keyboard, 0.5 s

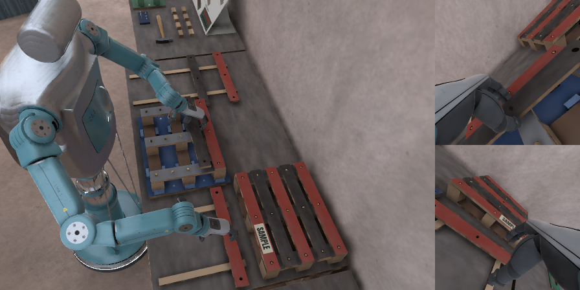R 50 1098 489, 0 100 0, 99 0 14, 82, tips 15 -2 125, 21 95 126, 4 95 126. L -39 1114 980, -1 100 0, -97 -1 -24, 40, tips 15 -17 124, 21 -72 125, 4 -72 126. Base. Camera 1245, 4 78 63, 100 -5 0

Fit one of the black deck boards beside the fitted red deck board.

L> f4 s1 x15
